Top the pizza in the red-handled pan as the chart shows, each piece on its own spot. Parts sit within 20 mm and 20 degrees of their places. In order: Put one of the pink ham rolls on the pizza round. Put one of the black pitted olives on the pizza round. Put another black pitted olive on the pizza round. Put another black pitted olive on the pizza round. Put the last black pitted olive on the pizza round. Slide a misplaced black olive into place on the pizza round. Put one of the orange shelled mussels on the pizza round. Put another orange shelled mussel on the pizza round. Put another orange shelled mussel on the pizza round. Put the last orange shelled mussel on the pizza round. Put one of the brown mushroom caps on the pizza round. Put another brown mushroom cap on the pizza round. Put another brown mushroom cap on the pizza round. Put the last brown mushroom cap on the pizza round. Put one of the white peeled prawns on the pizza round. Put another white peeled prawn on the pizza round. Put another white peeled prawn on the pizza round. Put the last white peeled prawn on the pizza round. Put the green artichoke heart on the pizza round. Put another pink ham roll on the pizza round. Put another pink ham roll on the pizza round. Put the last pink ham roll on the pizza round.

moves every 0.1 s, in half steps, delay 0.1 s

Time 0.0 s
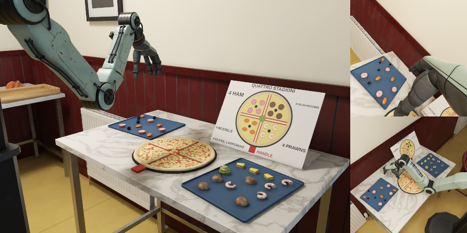C517 R464556596500600500546500589115t519487648i527625649m505626650r484626645e431561512

hold
Rm500498500
Ri497500500m500477498r500488501
Ri495500500m501448482r500451492
Ri493500499m502435455r502429465
Rm502452449r503439437
Rm502478463r503470444
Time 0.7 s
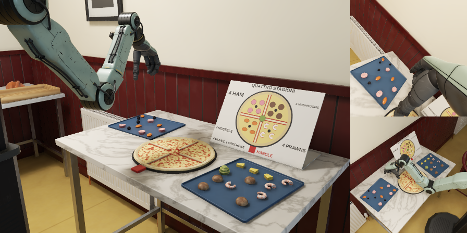C517 R464556596500600500546500589084t519487648i521622650m507558610r485554612e431561512

Rm501495485
Rm501498492r500500491
Rm500500494
B500500505
Rr500500499 B500500517
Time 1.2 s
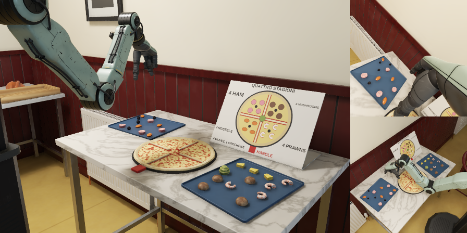C517 R464556596500600500545500589080t520487647i520621650m508552590r486548580e431561512

B500500532
R496500502 B500500543
R494500502 B500500546
B500500541
B500500529
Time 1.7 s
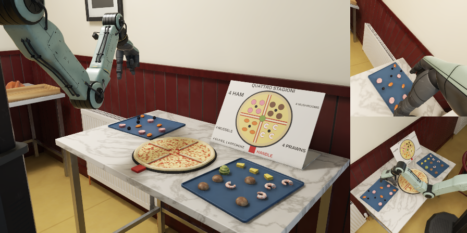C517 R440556604500600500533500594080t520487647i520621650m508553590r486548580e420561516

B500500514
R506500498 B506500507
B517500512
B529501521
R499506510 B539501530
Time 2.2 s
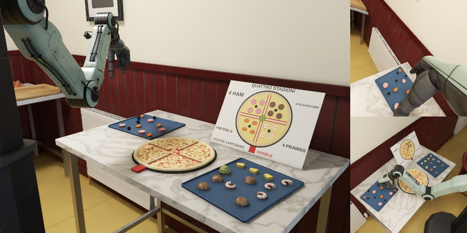C517 R431556610500600501527499596081t520487647i520621650m508553590r486548580e415561521

R497506510 B547501535
B552502540
B553502543
B552502540
B548502536
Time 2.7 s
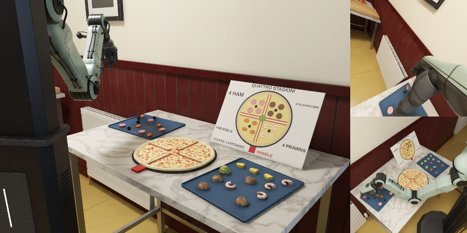C517 R410557641500600500512500599081t520487647i520621650m508553590r486548580e408561548

B541501532
B531501523
B520501515
R504494492
hold
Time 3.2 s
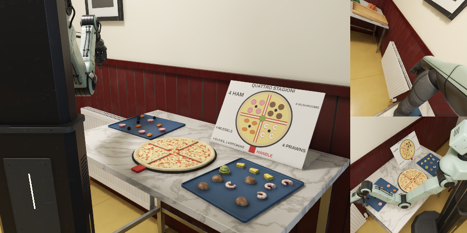C517 R395557659500600499503501600081t520487647i520621650m508553590r486548580e401561569

hold
hold
hold
hold
hold
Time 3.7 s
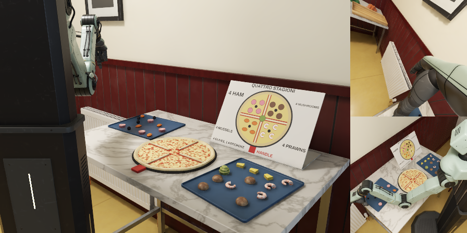C517 R396557659500600500503500600081t520487647i520621650m508553590r486548580e401561569

R500498498
hold
hold
Rt500502500i500499500
R502500500t500505501i500495500
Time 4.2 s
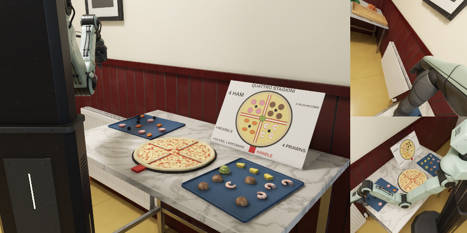C517 R396556658500600500503500600080t520487647i520621650m508553590r486548580e401561569

R508500498500502500500t500508501i500493500
R518504497500504500500t500510501i500494499
R532512496500508500500t500511500
R548520493500514500500t500511500i500495499
R562532491500516500500t500511500i500493500
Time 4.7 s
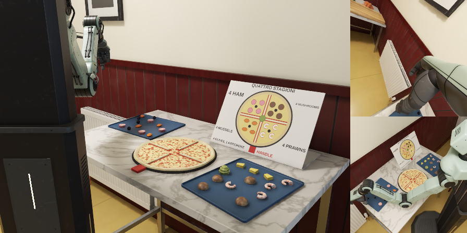C517 R401558658500600500508500600061t520501649i520609650m508553590r486548580e402562568

R568544490500518500500t500509498i499491496
R570554490500518500500t500510492i500490490
R570566490500518500500t501511485i501490485
R570578490500520498500t502511482i502491484
R570586490500520498500t501505490i501496492
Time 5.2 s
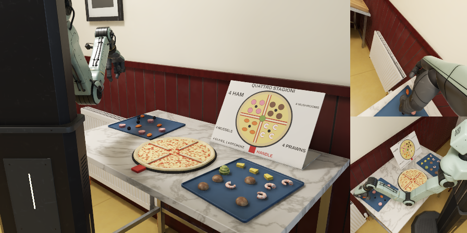C517 R420573655499600500525501597036t521518638i521593638m508553590r486548580e409568560

R570598490502518500500t501504494i501498497
R570606490502518500500t500505497i499500503m500500499r500500499
R570608490500520498500t500501498i500499498m500499500r500500501
R570602490500520498500t499498502i500500499m500499500r500500501
R570592490502518498500t500499502i501497498m500500499r500500499
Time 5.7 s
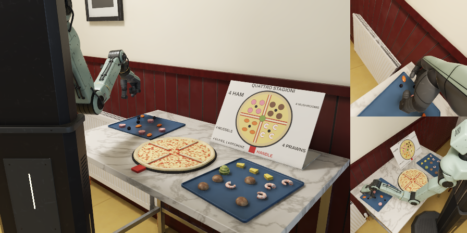C517 R439601653499600499542501591027t522525629i522590632m508552589r486548580e413575547

R570580490502518498500t500504500i501495498m500500496r500500496
R570568490502520498500t501506499i501494498
R570558490502520498500t501506497i501495498m500500496r500500496
R562546493502516498500t500497499i499503500m500500503r500500503
R554534493502514498500
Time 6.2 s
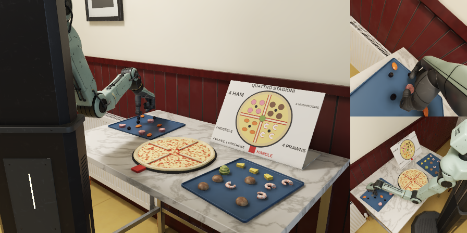C517 R458620650500600500558501582020t522529629i523583629m508552585r486548575e417577543

R538522496500510498500
R522512497500506500500
R510506499
R502504500
hold
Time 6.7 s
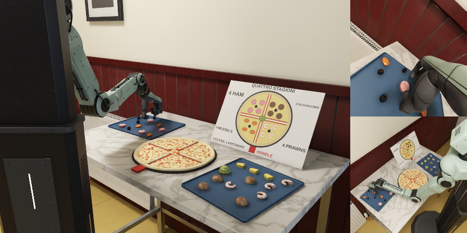C517 R466625649500600500563500578027t522524629i522588630m508552589r486548580e419577543

hold
hold
R498510500
R498520498
R498528498
R500528500t500502500i500499500
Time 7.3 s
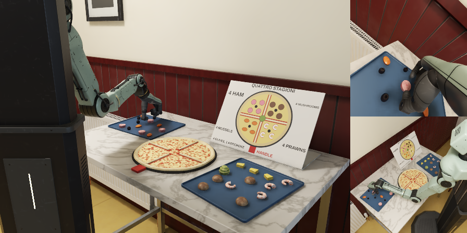C517 R465627649500600500563500578027t522524629i522588630m508552589r486548580e419577543

R500522500t501505500i501495500
R500514500t501509500i501492501
R500508500t500511500i501490501
Rt500508500i500494501
Rt500498499i500500499r500500499
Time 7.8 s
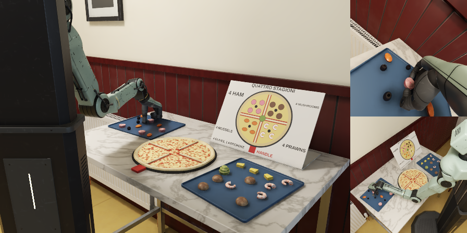C517 R465632649500600500563500578016t522531629i523581630m508552589r486548580e419577543

Rt501499498i500498498m500500497r500500497
Rt501501498i501497498m500500496r500500496
hold
Rt501504500i501496500m500500496r500500497
Rt500504500i500495500m500500496r500500497
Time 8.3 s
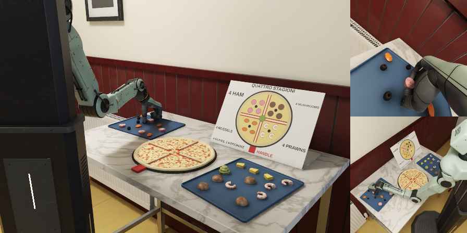C517 R465632649500600500563500578015t523532628i523580629m508552586r486548576e419577543

Rr500500497
Rt500505499i500495499m500500496r500501497
Rm500500496r500501497
R498496498
R498486498i501495499m500501497r500501497
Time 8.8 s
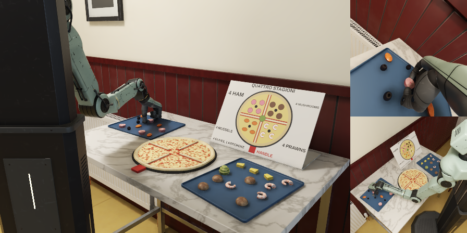C517 R465632649500600500563500578013t522533628i523578629m508552579r486549571e419577542

R500474500
R500468500
R500472500t501505499i501495499m500501499r500502498
R500480500
R500490500
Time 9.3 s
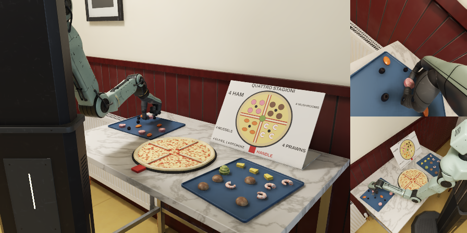C517 R465625649500600500563500578012t522534628i524577630m508554576r486551568e419577543

hold
hold
R507494488t500506498i500494498
R514488471
R527482444
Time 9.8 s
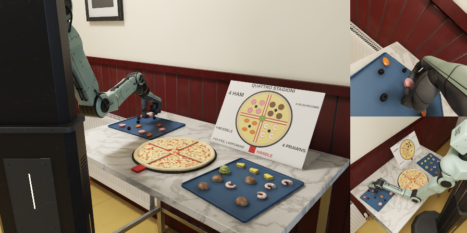C517 R466624648500600500563500578012t522534628i524577630m508554576r486552567e419577542

R540480422
R551486401
R556494389
R560498383
R560500383
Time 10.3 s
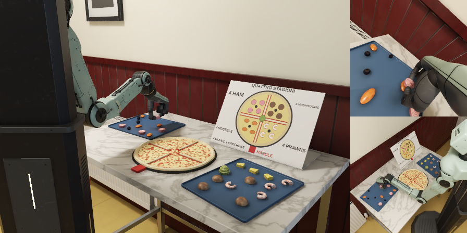C517 R477620625500600500563500578011t522535628i523576630m508554576r486552567e419583527

R560502383
R560502383
R560500383
R558500385
R558502387
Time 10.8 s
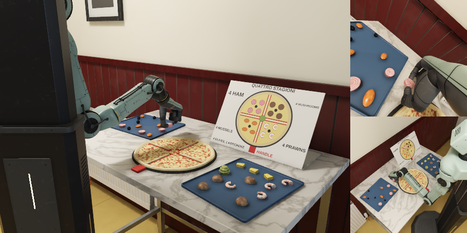C517 R493620593500600501563500578011t522535628i524576630m508554576r486552567e416586512

R554502393
R543510412
R533518436
R520530463t502505498
R509538485
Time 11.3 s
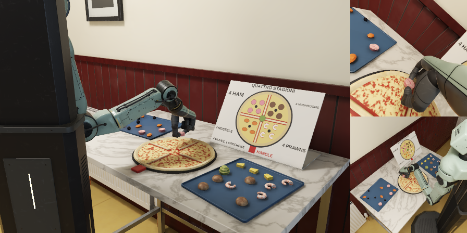C517 R506622567500600501563500578011t522535628i524576630m508554576r486552567e416587506

R502532496
R500520500t501504499i501496499
R500512500t500501500i500499500
R500506500t499500500i500500499
Rt499499500i500500499
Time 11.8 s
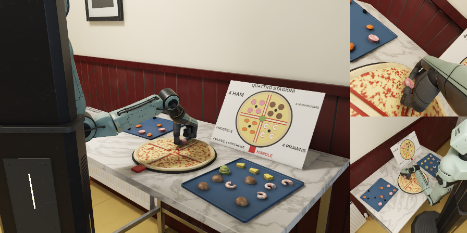C517 R508629565500600500563500578012t523535629i523577631m508554576r486552567e415587505

Rt499498499i500500499
Ri500501500
Rt500497500i500503500
Rt500493501i499507500m500499504r500498503
Rt500492501i499507500m500500507r500497507
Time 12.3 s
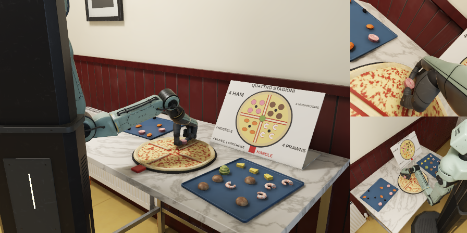C517 R508629565500600500563500578016t522532628i523580630m508554576r486552567e415587505

Rt500496500i499504500m500500507r500497509
R500496500t500500499m500500507r500498508
R500484500t500502500m500499506r500500506
R500472502m500499505
R498460504m500499503r500500502
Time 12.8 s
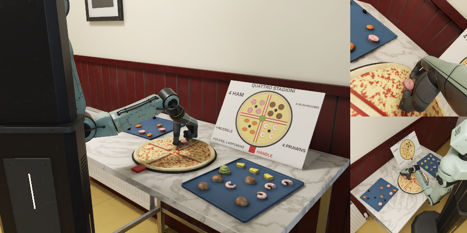C517 R508627565500600500563500578023t522527629i522586630m508553587r486548578e415587505

R493460514500496500500t500502500i500497500m500500502
R486474537500488500500t500505500i501495500
R477490563500480500500
R465498590500470500500t500502499i500499499m500500499r500500499
R458498608500464500500t500498500i500500501m500499500r500500501
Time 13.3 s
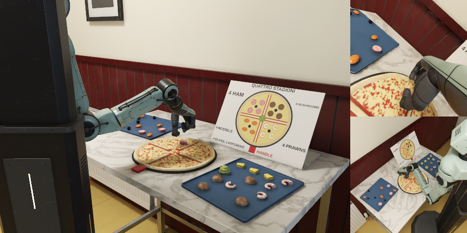C517 R504620573500600500556500583017t522531629i523582630m508553590r487548580e418586508

R454500615500464502500t500501500i500499500m500500501r500500501
R454500619502462502500t500499500m500500501r500501500
R454500621502460500500i500499500r500500499
R452498621502460500500t500500499
R452498621502462500500t500503499i500498499m500500498r500500499
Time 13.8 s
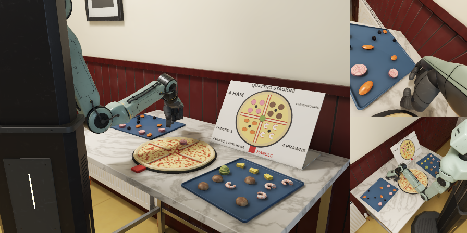C517 R492620605500600499523501597017t522530628i523581630m508552590r487549580e426583520

R454500619502462502500t500502500i499500500m500500499r500500501
R454500621502462502500i500501500r500500501
R456500616504462500500t500500501i500501501m500500501
R458502606504466500500
R461506596502470502500
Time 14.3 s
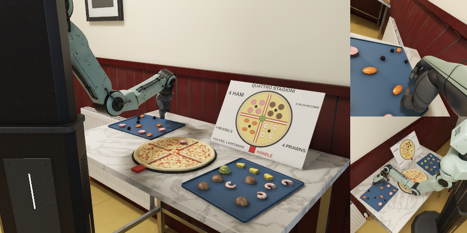C517 R479620637500600499487501599015t522532628i523581630m508552589r487548580e435573542

R468508582502474500500
R475512565502478500500
R479516557504482500500
R482514547504486500500
R486510537502488500500
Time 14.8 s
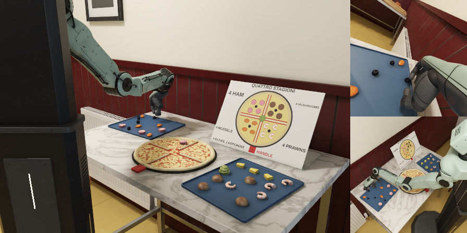C517 R470624660500600499462501593015t522532629i523581631m508552590r487548580e441556563

R493506522502492500500
R498504508
hold
R500502500
hold
